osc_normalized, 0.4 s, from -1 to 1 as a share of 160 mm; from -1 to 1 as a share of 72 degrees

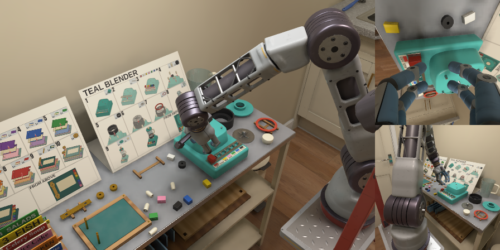R 745 219 122, 21 -45 -87, 97 3 22, 35, tips 18 -25 147, 18 26 147, -18 25 147, -18 -25 146. Base. Camera 139 881 924, 56 -54 -63, -68 -73 2

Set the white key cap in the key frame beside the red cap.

[0.461, 0.200, -0.152, -0.190, 0.107, 0.003, 0.44, 0.000, 0.000, 0.000, 0.000, 0.000, 0.000, 0.000, 0.000, 0.000, 0.000, 0.000, 0.000, 0.000, 0.000, 0.000]
